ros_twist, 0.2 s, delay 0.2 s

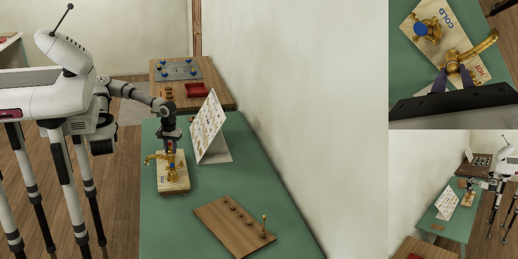R 535 145 140, 0 0 -100, -91 41 0, 31. Base. Camera 465 -1314 1027, 11 88 -47, 99 -14 -3

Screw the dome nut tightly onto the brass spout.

twist: {linear: {x: 0.000, y: 0.000, z: -0.003}, angular: {x: 0.00, y: 0.00, z: -1.83}}
gripper: {position: 0.019}
cmd_vel: {linear: {x: 0.000, y: 0.000}, angular: {z: 0.00}}
